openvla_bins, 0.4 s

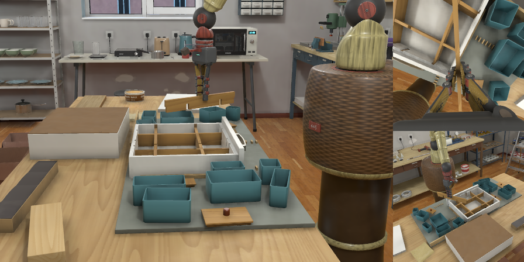R 26 -133 1696, -1 96 27, -55 -23 80, 9. Base. Camera 509, 0 -96 -27

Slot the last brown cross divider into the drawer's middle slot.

121 120 106 128 71 112 0 128 128 128
